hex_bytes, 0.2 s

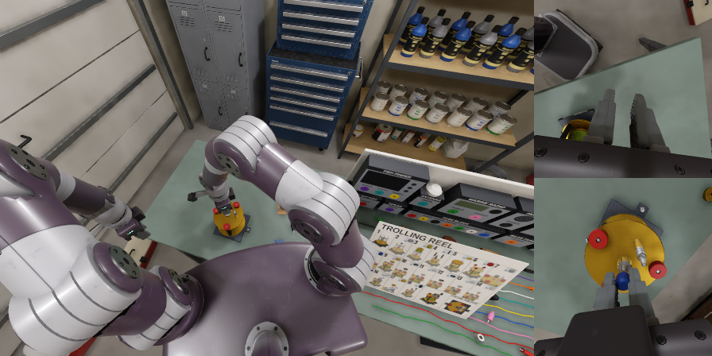R -159 716 321, -1 100 1, 38 1 -92, 17. L -409 655 211, -1 100 0, -67 -1 74, 22. Base. Camera 896, 0 84 54, 100 0 0

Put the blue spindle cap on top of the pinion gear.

7FF81887C800800800FFF805802802800800800C4C800800800
